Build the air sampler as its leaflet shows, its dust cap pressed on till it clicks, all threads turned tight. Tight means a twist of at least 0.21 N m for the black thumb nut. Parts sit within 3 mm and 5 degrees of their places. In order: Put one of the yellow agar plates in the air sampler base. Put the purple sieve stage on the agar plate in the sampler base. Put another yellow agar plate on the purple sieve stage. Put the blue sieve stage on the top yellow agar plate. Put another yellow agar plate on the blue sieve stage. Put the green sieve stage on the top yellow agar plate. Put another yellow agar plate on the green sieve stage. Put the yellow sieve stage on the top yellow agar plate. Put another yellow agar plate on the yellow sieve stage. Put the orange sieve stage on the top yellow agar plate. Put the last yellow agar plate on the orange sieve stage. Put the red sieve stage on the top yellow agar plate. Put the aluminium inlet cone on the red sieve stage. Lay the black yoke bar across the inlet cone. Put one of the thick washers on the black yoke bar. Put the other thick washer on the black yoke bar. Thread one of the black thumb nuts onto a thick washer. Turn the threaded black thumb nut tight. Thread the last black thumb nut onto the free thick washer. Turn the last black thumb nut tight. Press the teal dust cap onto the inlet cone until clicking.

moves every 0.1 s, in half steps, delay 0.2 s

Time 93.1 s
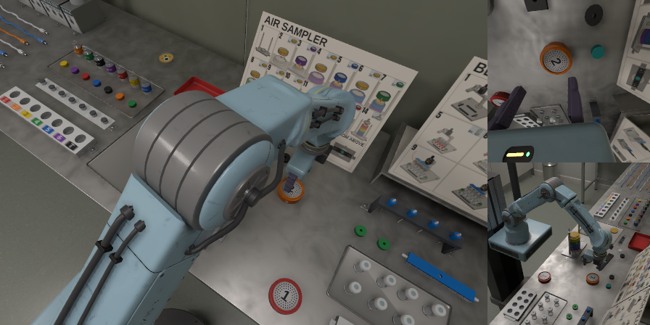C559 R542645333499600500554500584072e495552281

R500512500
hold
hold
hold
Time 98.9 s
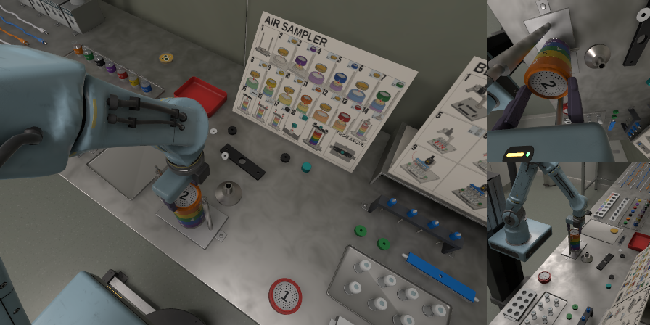C559 R477632314500600500554500584062e457522260

hold
hold
R500500500
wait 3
R500500500500500500510
R500500500500500500508
hold
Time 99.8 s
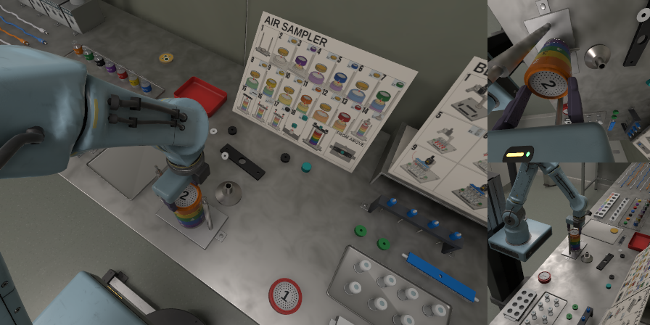C559 R477632314500600500554500584062e457523261

hold
hold
R500498502
R503490504
R500474502
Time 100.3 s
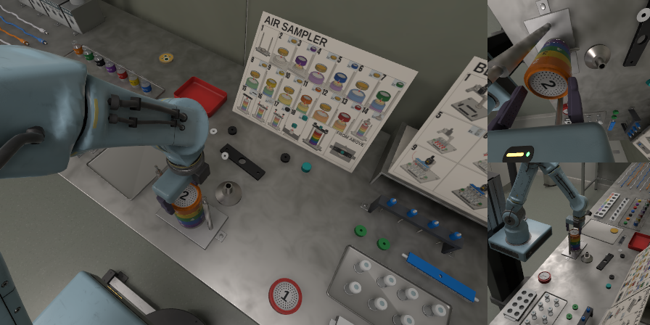C559 R477632314500600500554500584070e457523261

R499452504
R494426511
R486416525
R471426549
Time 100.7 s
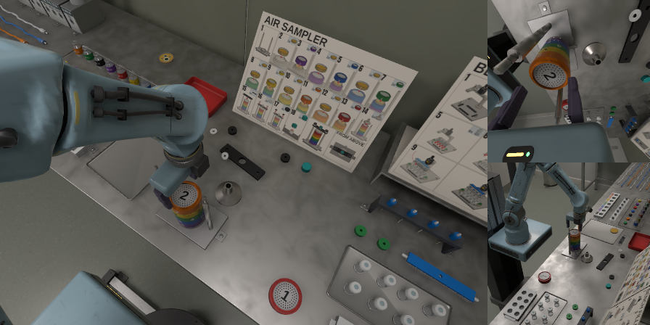C559 R477626315500600500554500584070e456521257

R459452571500500500494
R449486587
R446510592
R448528591
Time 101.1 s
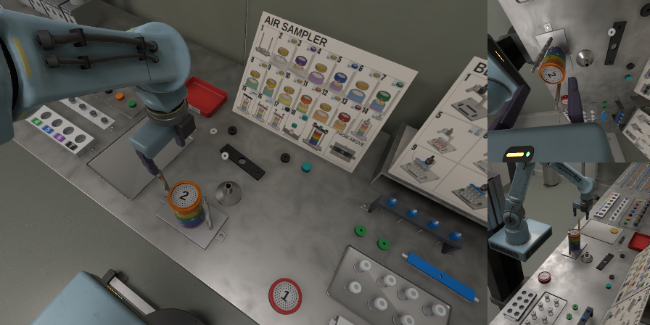C559 R470611328500600500554500584064e453520256

R449538587
R449544587
R451550585
R453552583
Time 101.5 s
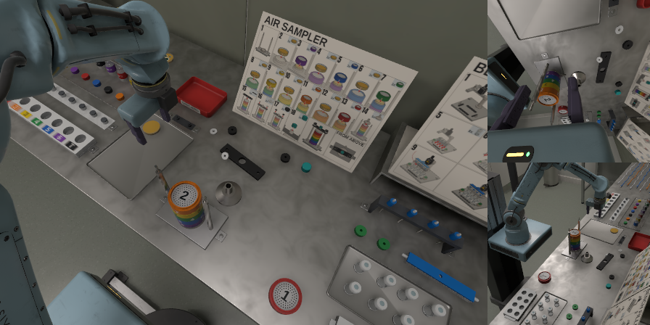C559 R458617347500600499554501584064e451528272

R454554580
R456558578
R456564576
R459570573
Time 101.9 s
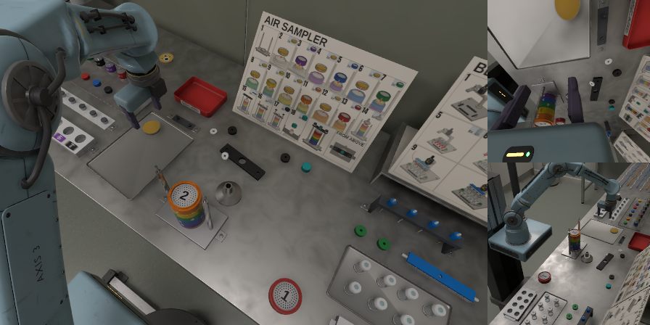C559 R448628365500600499554501584064e446541289

R464578565
R470588553
R480584538
R491566520
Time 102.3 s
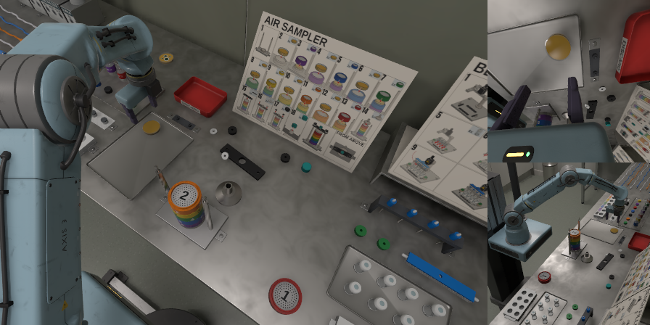C559 R440644380500600499554501584064e442558304

R499542506
R500518500
hold
hold
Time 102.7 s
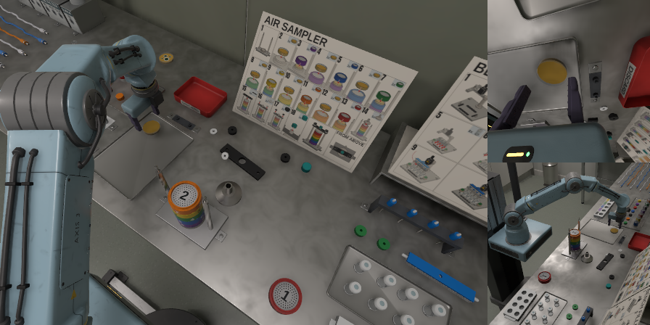C559 R438656384500600500554500584064e440569310

hold
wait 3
R500516500e509508505
R500532500
R502536500
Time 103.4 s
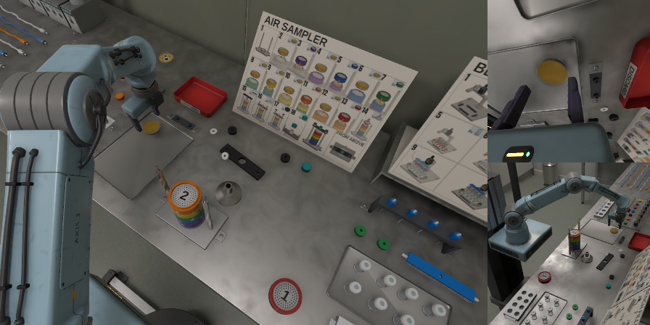C559 R438657384500600500554500584064e440569310

R500526500500500500488
R500516498
hold
hold
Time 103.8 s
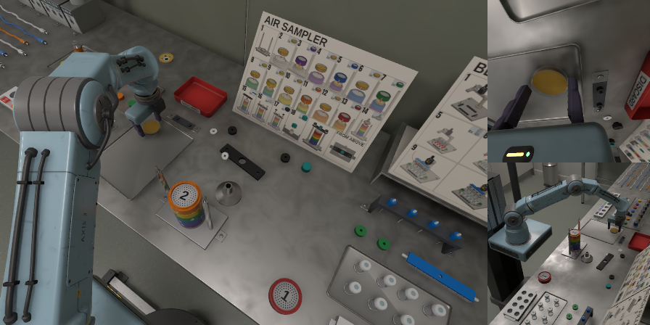C559 R438663384500600500554500584058e441573312

hold
R500500498500500500496
hold
hold
hold
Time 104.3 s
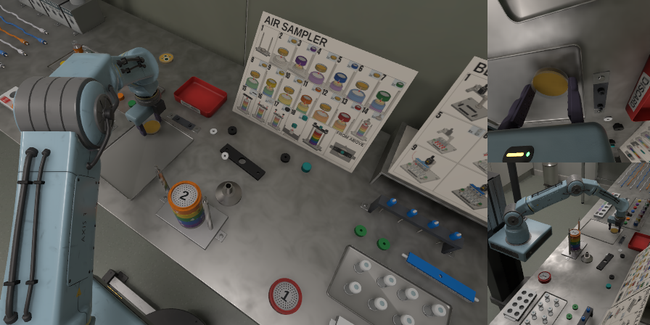C559 R438664383500600500554500584055e441573312

R500482500
R500460498
R506430489
R514410475
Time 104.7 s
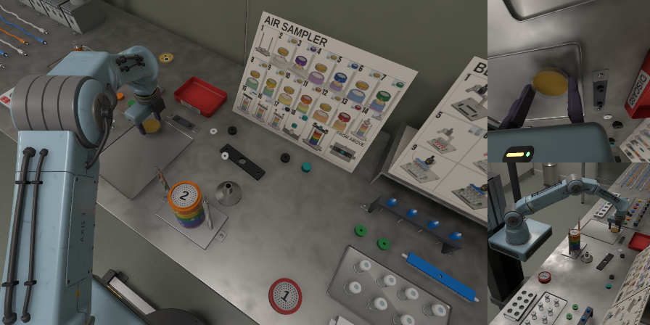C559 R438661383500600500554500584055e441572312

R524408458
R532412446
R538418435
R539428429
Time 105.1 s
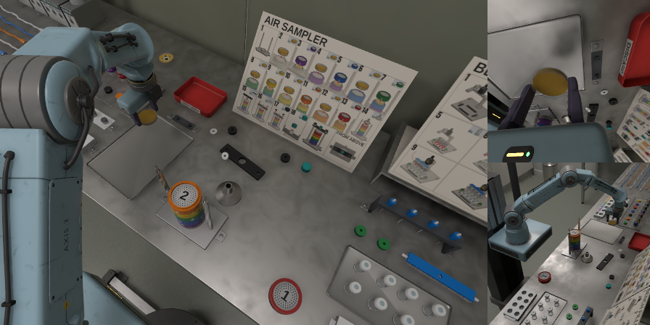C559 R440645378500600500554500584055e442558304

R542434424
R544438422
R547440417
R547444417
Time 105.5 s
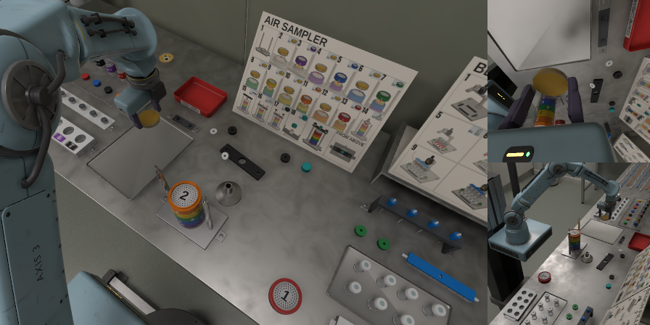C559 R450627361500600500553500585055e446541290

R547448417
R547452413
R548458411
R552466409
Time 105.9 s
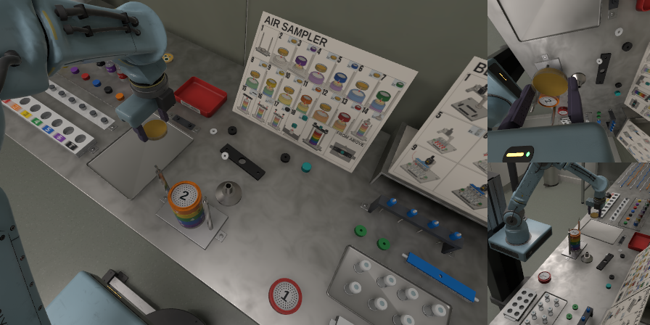C559 R460614343500600500553500585055e450528272

R554482408
R552504409
R539542431
R527572453
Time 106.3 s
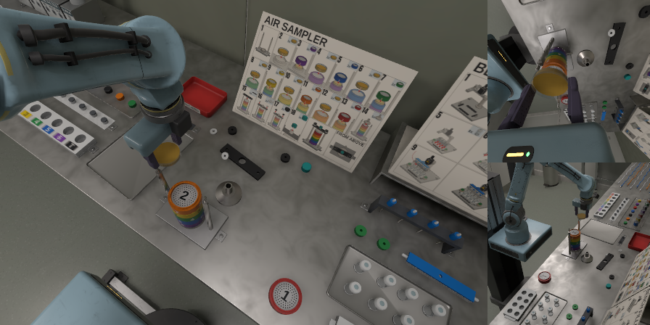C559 R471609322500600500553500585055e452519255

R515570477
R507550491
R500524498
hold
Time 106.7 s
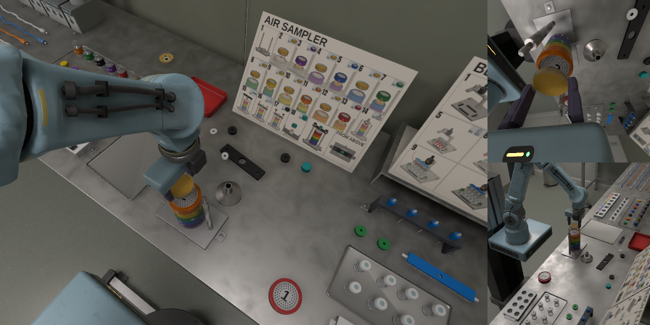C559 R476622313500600500554500584055e454519253

hold
R500500500
hold
hold
hold
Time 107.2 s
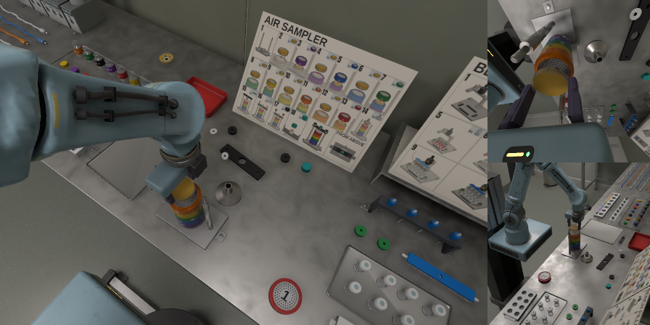C559 R476624313500600500554500584055e454520255

R500510502
R502522502
R502526502
R500526500
R500520500
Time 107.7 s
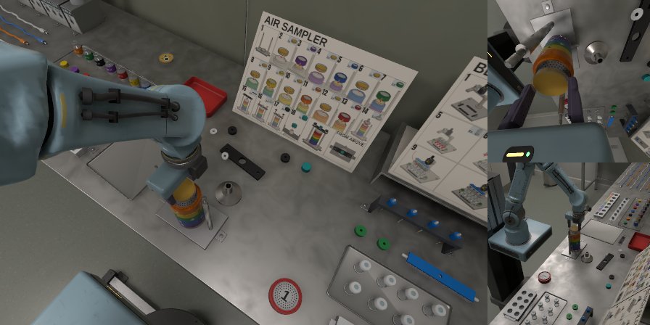C559 R476626314500600500553500585055e455520257

R500514500e511504506
R500508500
hold
hold
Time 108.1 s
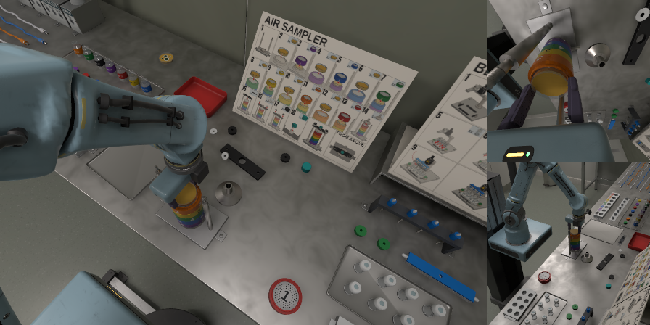C559 R476631314500600500553500585055e457522259

R500502500500500500510
R500502500500500500508
hold
hold
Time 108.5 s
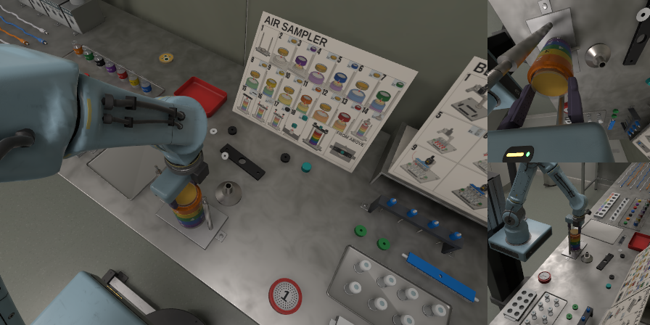C559 R476631314500600499553500585057e457522259

R500498500
R500496502
R502486502
R506472499
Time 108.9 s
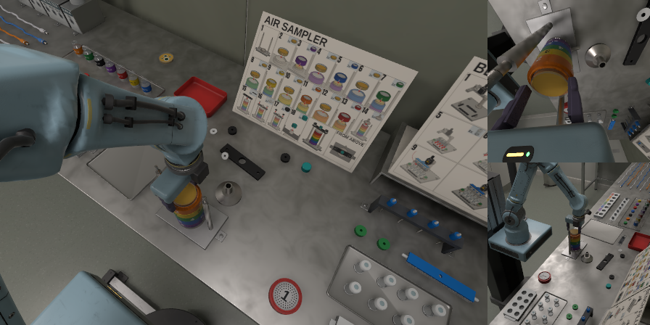C559 R476631314500600500553500585063e457522259

R522468484
R549474462
R570490446
R580506441
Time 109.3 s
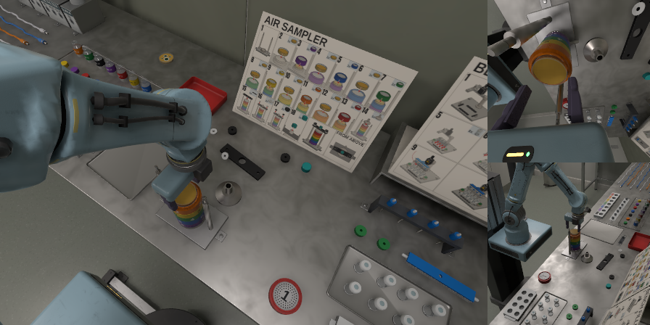C559 R478626313500600500553500585063e457520256

R579518439500500500510
R579522437
R577524437
R581526436
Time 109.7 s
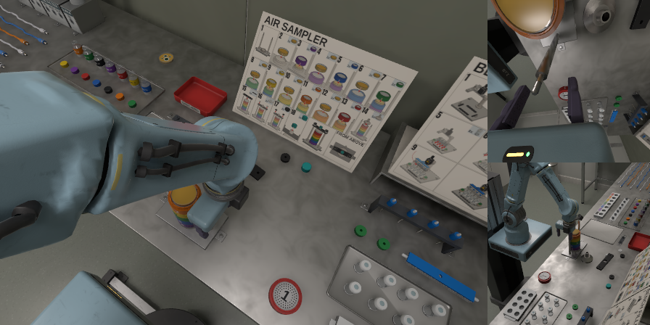C559 R497627298500600500553500585069e462519250

R579526439
R579530439
R580536441
R576542441
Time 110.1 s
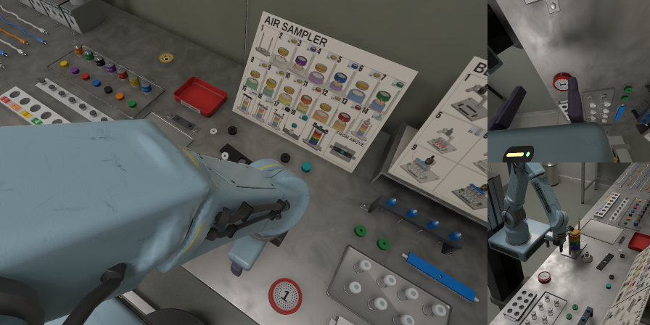C559 R514633284500600500553500585072e470521249

R567552449
R556566457
R538564472
R516552487
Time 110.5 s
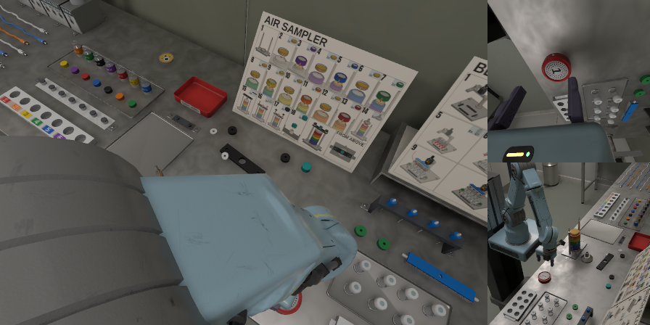C559 R530643272500600500553500585072e484526249

R503532495
hold
R500502500
hold
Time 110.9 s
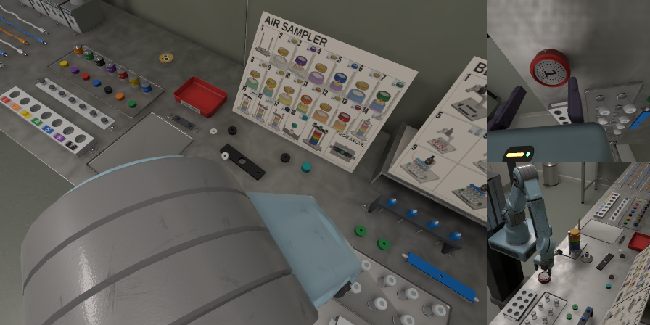C559 R533653269500600500553500585072e494532252

hold
hold
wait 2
R498514500
R498528500
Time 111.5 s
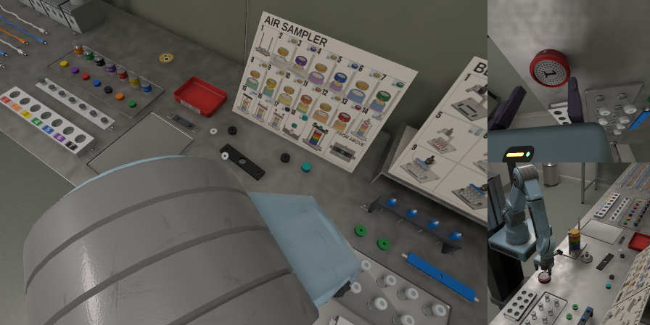C559 R534653269500600500553500585072e494532252

R500534500
R500528500500500500486
R500516498
hold
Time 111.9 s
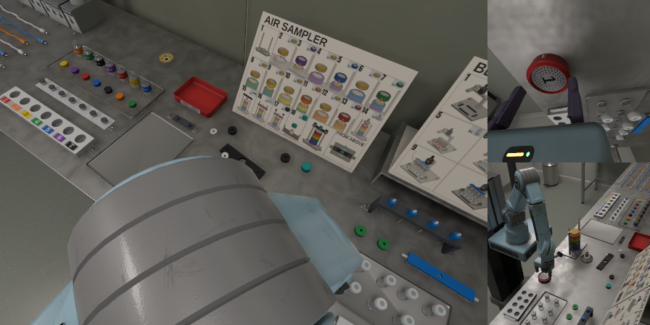C559 R533658269500600500554500584072e497535254

R500500498
hold
R500500500500500500494
hold
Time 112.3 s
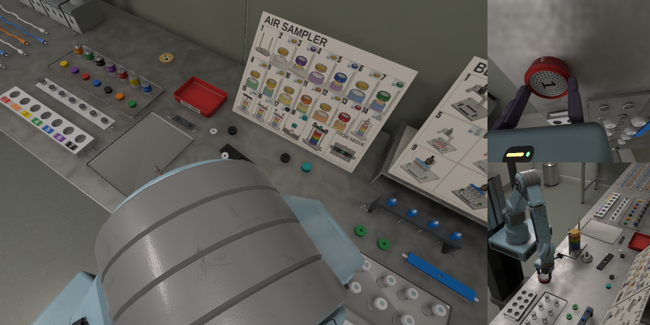C559 R533660269500600500553500585062e499536254

R500498500
R500482500
R498460500
R491432508
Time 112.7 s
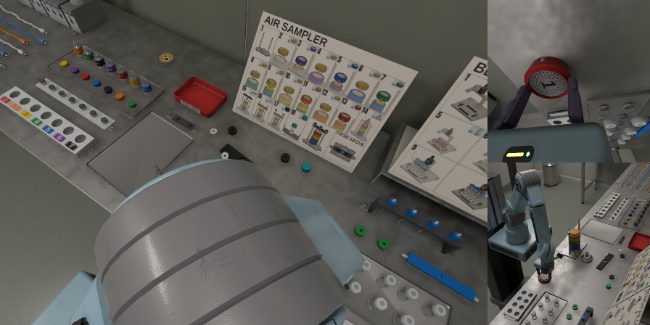C559 R533660269500600500553500585062e499536254

R482412515e433452472
R467406524e424452470
R457408533
R450416541
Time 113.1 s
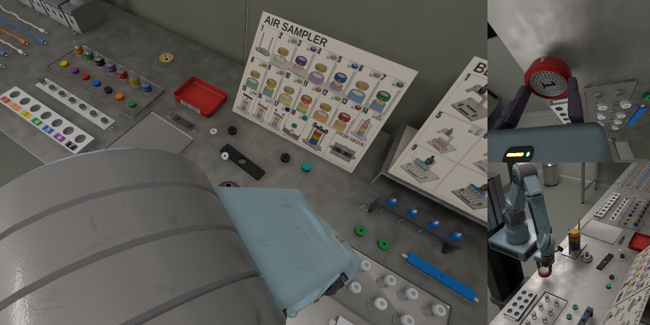C559 R531646270500600500553500585062e488528250

R445422545
R437426551
R434430553
R432434554
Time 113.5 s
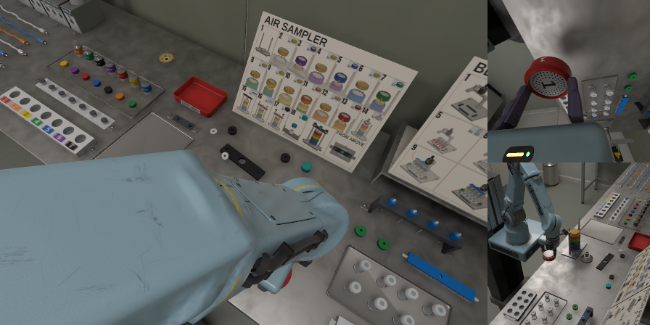C559 R521627279500600500554500584062e472520245

R432436554
R430440558
R428446558
R425454561
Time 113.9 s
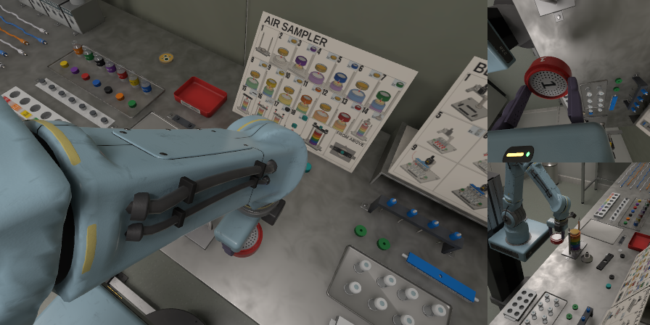C559 R506612291500600500554500584062e460516240

R421462563
R423488563
R427516560
R446554543
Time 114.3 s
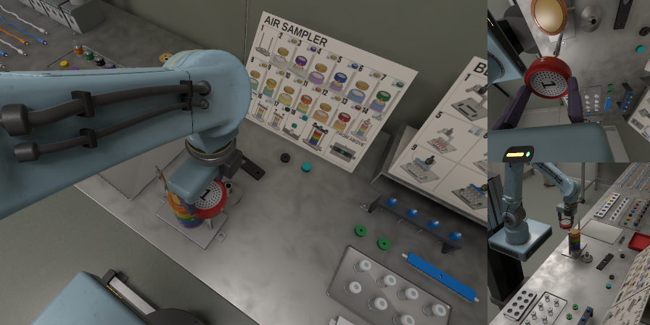C559 R489602304500600499554500584062e454515239

R468580525
R486574512
R496552503
R500524498
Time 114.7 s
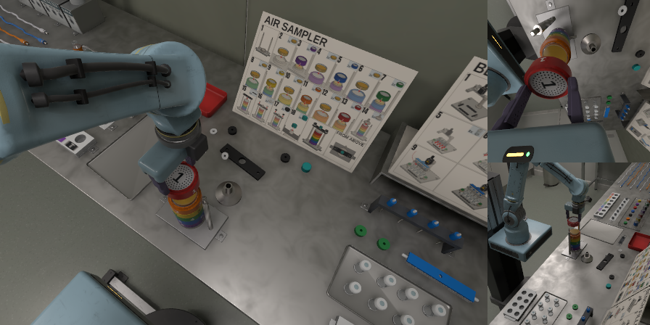C559 R477612314500600500554500584062e455518248

hold
hold
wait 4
R500512500
R500526500
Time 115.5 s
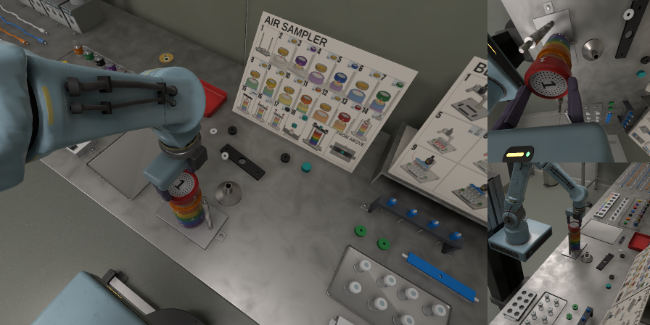C559 R477619314500600500553500585062e456519252

R502532500
R500530500
R500522500
R500516500
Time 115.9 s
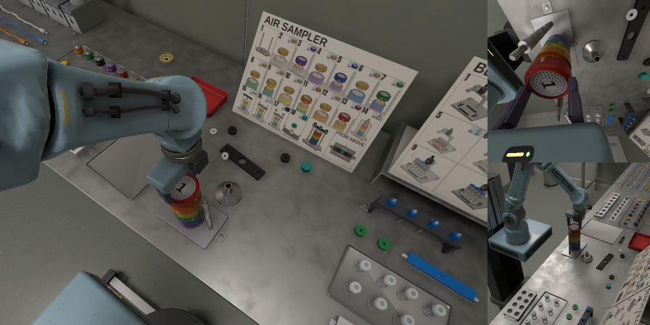C559 R477623314500600500553500585062e457520254

hold
hold
R500502498500500500510
R500502500500500500507
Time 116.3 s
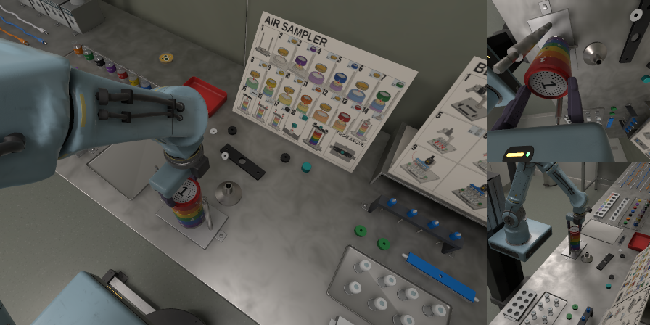C559 R477627315500600500553500585062e458521257

hold
hold
hold
R500498500
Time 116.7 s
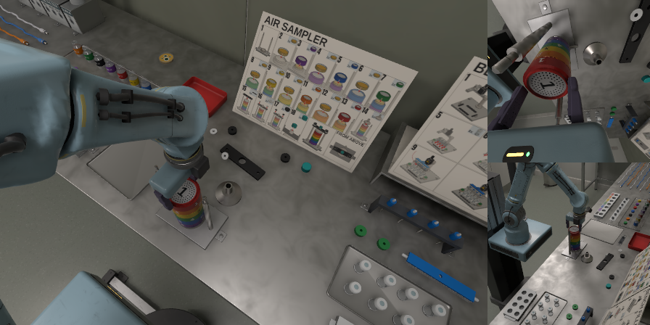C559 R477627315500600500553500585069e458521257

R502492502
R503480504
R505468505500498500500
R521450515500488500500
R538438524500478500500
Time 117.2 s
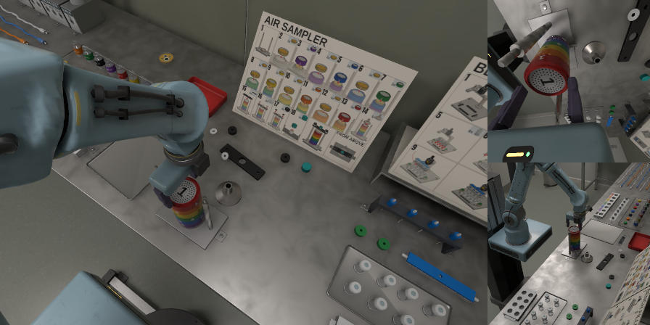C559 R477624315500600500553500585069e457521256

R550440532500470500500
R555452538500466500466
R555488538500468500500
R550528534500470500500
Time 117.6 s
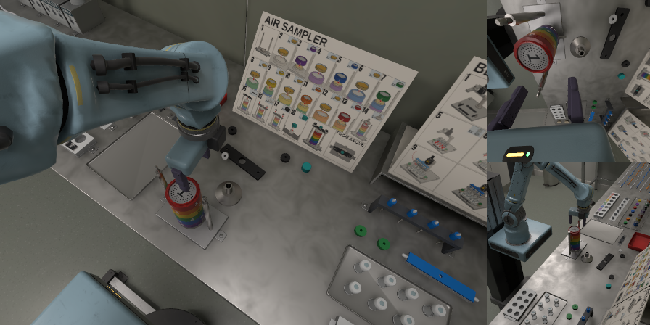C559 R486611321500600500537500593069e459520254

R534564525500478500500
R520588513500488500500
R507598505e533530541
R502598502502498498500
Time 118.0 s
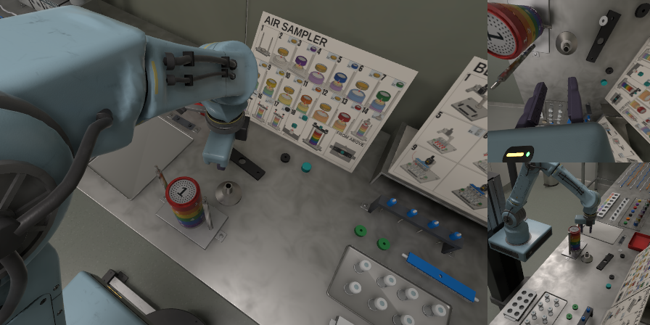C559 R495619327500600499519501598035e466525262

R502596500
R500588500500500500500
R500566500
R500542500
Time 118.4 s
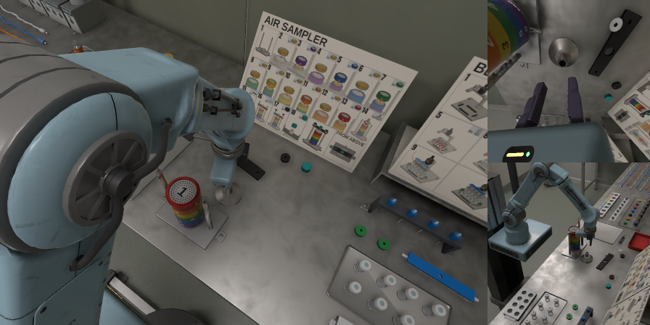C559 R496641327500600500517500599035e472532271

R498520498
hold
hold
hold
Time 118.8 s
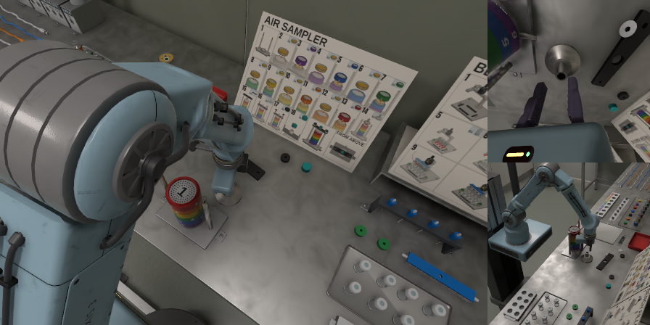C559 R496649327500600500517500599035e475537277

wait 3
R502512500
R502522502
R500528502
R500526500
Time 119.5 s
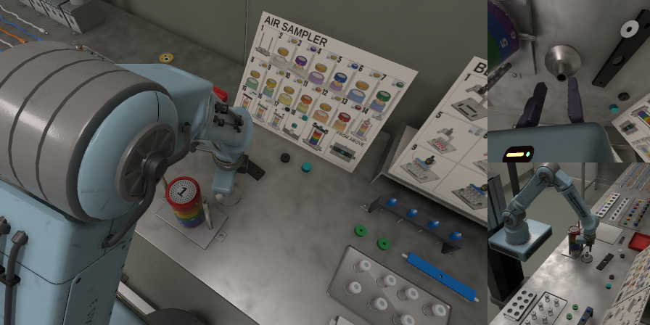C559 R496651327500600500517500599035e475537277

R500524500
R500522500500500500481
R500512498
R499504496
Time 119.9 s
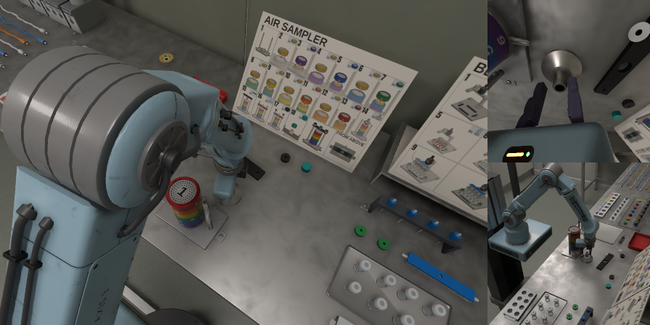C559 R496656327500600500517500599035e477540280

hold
hold
hold
R500500500500500500494
hold
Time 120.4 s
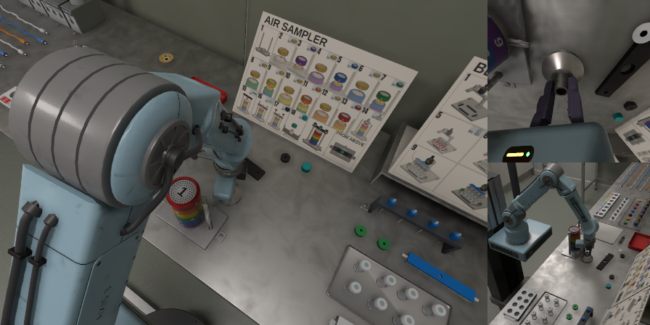C559 R496657327500600500517500599020e477541281

hold
R500482500
R500462500
R500432498
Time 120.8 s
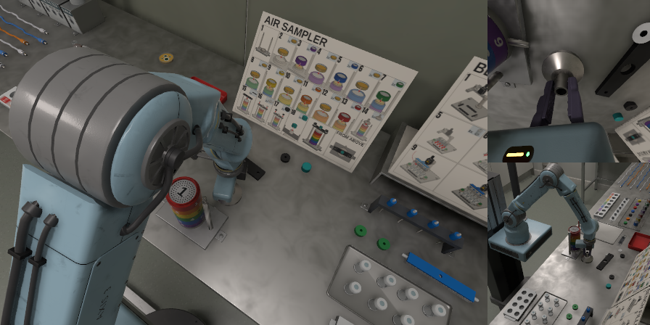C559 R496657327500600500517500599020e477541281

R500412500
R500396500
R498398498500502500500
R491400491500506500500
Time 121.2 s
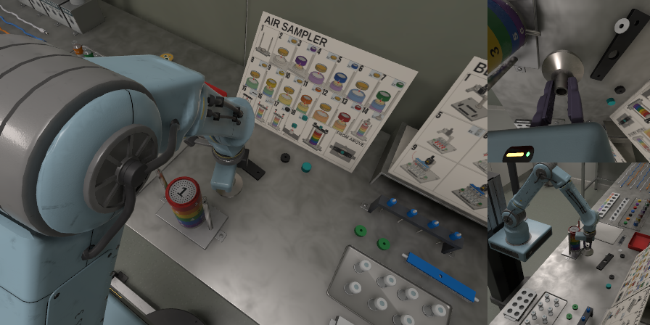C559 R496641327500600500517500599020e473534274

R479404483500510500500
R463410472500518500500
R451416461500526500500
R442424455500530500500
